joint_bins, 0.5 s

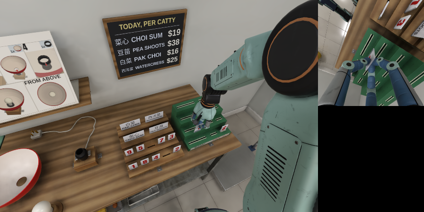R joints 10 17 118 3 39 -24, 401 -73 958, -1 1 -100, 98 20 -1, 0, tips 0 -10 147, 6 5 146, -5 5 146. Torso joints 285. Base. Head -10 48. Camera 49 196 1535, 66 -12 -74, -18 -98 0

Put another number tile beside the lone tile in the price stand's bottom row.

172 157 109 137 120 77 13 128 128 128 129 127 128 128 127 128 128 128 128 128 128 128
